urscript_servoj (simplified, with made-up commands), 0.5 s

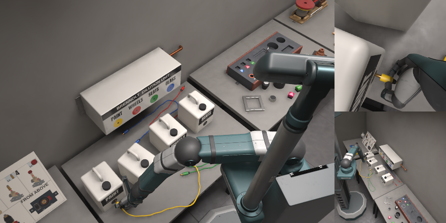R joints -78 84 71 4 161, 198 629 37, -2 84 -54, 15 -53 -83, 3, tips 19 34 105, 21 59 108, 6 45 63. Torso joints 824. Base. Camera -373 544 1469, 59 -16 -79, -25 -97 0
servoj([-1.3596, 1.4603, 1.2420, 0.0717, 2.8172])
rq_move(246)
set_thumb([0.019, 0.034, 0.105])
set_index([0.021, 0.059, 0.108])
set_middle([0.006, 0.045, 0.063])
set_torso([0.824])
set_base([0.000, 0.000, 0.0000])

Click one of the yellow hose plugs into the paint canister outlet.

servoj([-1.3613, 1.4600, 1.2397, 0.0730, 2.8172])
rq_move(255)
set_thumb([0.021, 0.050, 0.097])
set_index([0.021, 0.044, 0.100])
set_middle([0.006, 0.046, 0.062])
set_base([0.000, 0.000, -0.0009])
